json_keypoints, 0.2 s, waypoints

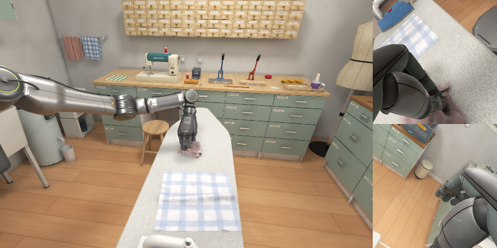R 709 45 1567, 0 0 -100, 100 0 0, 114, tips 18 -13 147, 25 124 148, 5 125 149, -15 125 145, -33 123 122. L 570 611 907, 0 0 -100, 3 100 0, 0, tips 18 -47 149, 19 -64 150, 8 -53 75, -12 -51 67, -26 -50 61. Camera 686 -169 1469, -11 87 -48, 99 14 1
{"right": {"points": [709.6, 44.8, 1687.0, 642.2, 44.5, 1567.2, 776.4, 44.6, 1566.8], "thumb": [17.7, -12.7, 147.0], "index": [25.1, 124.1, 148.4], "middle": [4.7, 124.6, 149.1], "ring": [-14.9, 125.1, 144.7], "little": [-33.4, 122.9, 122.4]}, "left": {"points": [569.8, 611.3, 1026.7, 570.2, 621.0, 906.6, 569.6, 601.0, 906.7], "thumb": [18.1, -47.5, 148.9], "index": [19.3, -63.7, 150.1], "middle": [7.7, -53.4, 74.6], "ring": [-11.9, -51.2, 66.7], "little": [-26.1, -49.5, 60.5]}}

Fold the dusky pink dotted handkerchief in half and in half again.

{"right": {"points": [709.2, 45.0, 1687.2, 641.7, 44.7, 1567.4, 775.9, 44.7, 1567.0]}, "left": {"points": [569.5, 609.5, 1016.9, 570.2, 620.5, 896.9, 569.5, 600.5, 896.8], "thumb": [19.1, -64.8, 143.1], "index": [22.1, -45.9, 143.6], "middle": [7.7, -53.4, 74.5], "ring": [-12.1, -51.5, 66.5], "little": [-25.6, -49.4, 60.6]}}
